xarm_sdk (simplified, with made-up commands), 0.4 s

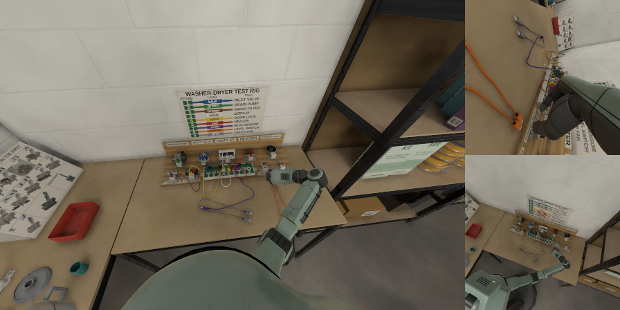R 547 -404 896, 65 -15 -75, 28 96 4, 14, tips 20 33 149, 21 79 150, 8 53 89, -13 49 80. Base. Head -17 46. Camera 107 -24 1627, 67 -20 -72, -29 -96 0
arm.set_servo_cartesian([547.3, -403.8, 895.5, 176.7, 41.7, 161.7])
arm.set_gripper_position(103)
arm.move_thumb(19.5, 32.9, 149.2)
arm.move_index(20.7, 79.1, 150.2)
arm.move_middle(8.2, 52.8, 89.4)
arm.move_ring(-13.3, 48.7, 79.7)
base.move(0.0, 0.0, 0.0)
head.move(-17.0, 45.8)

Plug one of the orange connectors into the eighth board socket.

arm.set_servo_cartesian([545.1, -407.6, 877.4, 178.4, 45.8, 165.5])
arm.set_gripper_position(102)
arm.move_thumb(19.6, 32.9, 149.2)
arm.move_index(20.6, 79.5, 150.3)
arm.move_middle(8.1, 52.8, 89.5)
arm.move_ring(-13.3, 48.7, 79.8)
